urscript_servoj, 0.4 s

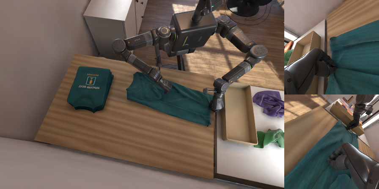R joints 86 87 -94 131 93 -44 -22, 345 -257 18, 0 0 -100, 50 87 0, 0, tips 15 45 123, 22 49 125, 6 48 125, -13 47 122, -28 49 109. L joints 100 19 -105 89 61 -64 75, 575 23 19, -8 1 -100, -99 8 8, 2, tips 15 -36 125, 21 -53 126, 4 -54 126, -13 -52 122, -28 -55 110. Torso joints 209. Base. Camera 805 -544 1070, -39 8 -92, 22 97 -1
servoj([1.5044, 1.5235, -1.6432, 2.2869, 1.6226, -0.7611, -0.3902]) # right
rq_move(255) # right
set_thumb([0.015, 0.045, 0.123]) # right
set_index([0.022, 0.049, 0.125]) # right
set_middle([0.006, 0.048, 0.125]) # right
set_ring([-0.013, 0.047, 0.122]) # right
set_little([-0.028, 0.049, 0.109]) # right
servoj([1.7504, 0.3373, -1.8373, 1.5488, 1.0658, -1.1164, 1.3124]) # left
rq_move(249) # left
set_thumb([0.015, -0.036, 0.125]) # left
set_index([0.021, -0.053, 0.126]) # left
set_middle([0.004, -0.054, 0.126]) # left
set_ring([-0.013, -0.052, 0.122]) # left
set_little([-0.028, -0.055, 0.110]) # left
set_torso([0.209])
set_base([0.000, 0.000, 0.0000])

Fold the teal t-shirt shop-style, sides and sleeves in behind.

set_thumb([0.020, 0.075, 0.106]) # right
set_index([0.018, 0.028, 0.115]) # right
set_middle([0.005, 0.039, 0.120]) # right
set_little([-0.027, 0.049, 0.109]) # right
servoj([1.7508, 0.3439, -1.8385, 1.5666, 1.0596, -1.1214, 1.3238]) # left
rq_move(255) # left
set_thumb([0.015, -0.049, 0.122]) # left
set_index([0.021, -0.045, 0.124]) # left
set_middle([0.005, -0.047, 0.124]) # left
set_ring([-0.013, -0.047, 0.122]) # left
set_little([-0.028, -0.049, 0.109]) # left
set_base([0.000, 0.000, 0.0006])
